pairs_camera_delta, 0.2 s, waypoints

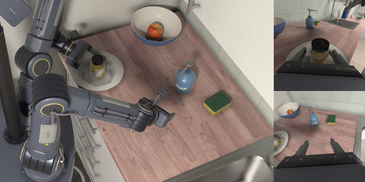R 87 63 1588, 36 -8 93, 81 53 -27, 76. L -158 -101 1851, 84 53 9, -38 70 -60, 90. Camera 1445, 9 -62 -78

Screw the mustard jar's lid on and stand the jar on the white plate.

R: position x=+1 y=+0 z=+0 rotation rx=-0.1 ry=-0.4 rz=+0.3 | L: position x=+0 y=-4 z=-4 rotation rx=+0.1 ry=+0.3 rz=+0.5
